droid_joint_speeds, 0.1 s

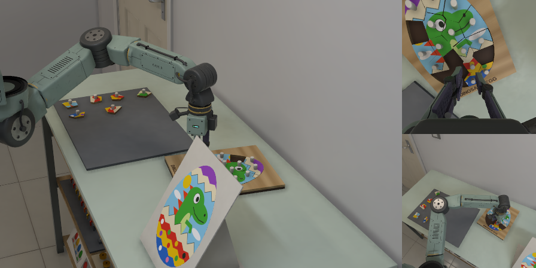R joints -35 108 90 98 -108 -87 -25, 722 -135 892, 0 0 -100, -61 -79 0, 27. Torso joints 611. Base. Camera 126 -1505 1766, 35 81 -47, 92 -39 2

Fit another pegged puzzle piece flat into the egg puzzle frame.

[-0.49, -0.01, -0.19, 0.21, -0.07, -0.14, 0.14, 0.77, -0.003, 0.000, 0.000, 0.00]
